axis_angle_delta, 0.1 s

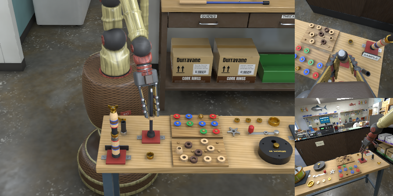R 598 -4 142, 45 0 -90, 0 -100 0, 30. Base. Camera 1798 -462 1153, -76 28 -59, 34 94 0

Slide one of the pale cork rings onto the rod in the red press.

position: 0.0 0.0 -3.3; rotation: -0.07 -0.99 0.08 0.2; gripper: 2.1
base: 0.0 0.0 0.0
